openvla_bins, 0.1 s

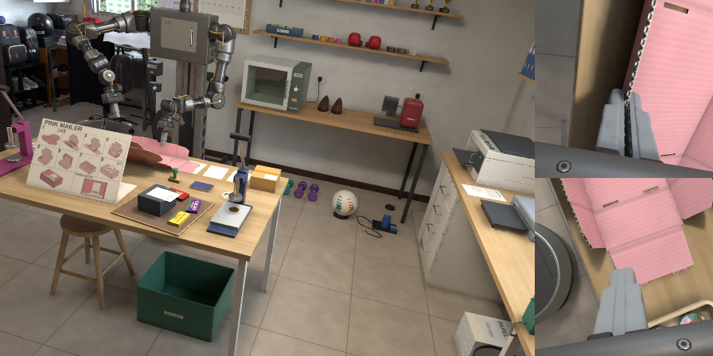R -820 -342 2232, 21 97 15, -38 22 -90, 0. L -576 -192 2256, -20 97 11, -21 7 -98, 3. Base. Camera 914, 13 -90 -42

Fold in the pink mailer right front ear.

139 135 143 126 141 132 0 128 128 128 128 128 128 0 128 128 128
